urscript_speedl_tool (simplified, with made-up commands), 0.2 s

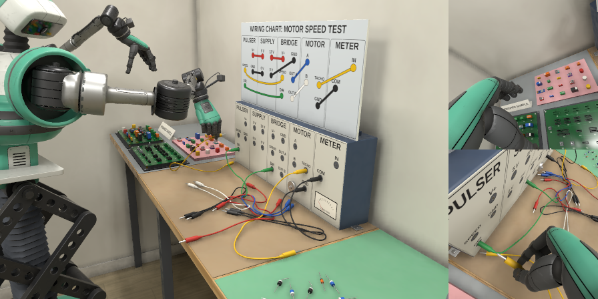R -40 382 1348, 5 92 38, 48 32 -82, 0, tips 15 37 125, 16 58 126, 6 46 63, -10 43 56, -22 42 51. L -321 157 1490, 0 100 0, -70 0 -71, 96, tips 15 12 123, 21 -106 124, 4 -106 125, -13 -107 122, -28 -104 102. Base. Camera 510, 0 31 95, 100 1 0

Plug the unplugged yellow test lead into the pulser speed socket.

right: speedl(in_tool([0.035, 0.027, 0.039, 0.03, 0.07, 0.48]), a=5)
right: rq_move(255)
right: set_thumb([0.000, 0.000, 0.000])
right: set_index([0.000, 0.000, 0.000])
right: set_middle([0.000, 0.000, 0.000])
right: set_ring([0.000, 0.000, 0.000])
right: set_little([0.000, 0.000, 0.000])
left: speedl(in_tool([0.000, 0.000, 0.000, 0.00, 0.00, 0.00]), a=5)
left: rq_move(0)
left: set_thumb([0.000, 0.000, 0.000])
left: set_index([0.000, 0.000, 0.000])
left: set_middle([0.000, 0.000, 0.000])
left: set_ring([0.000, 0.000, 0.000])
left: set_little([0.000, 0.000, 0.000])
set_base([0.000, 0.000, 0.00])
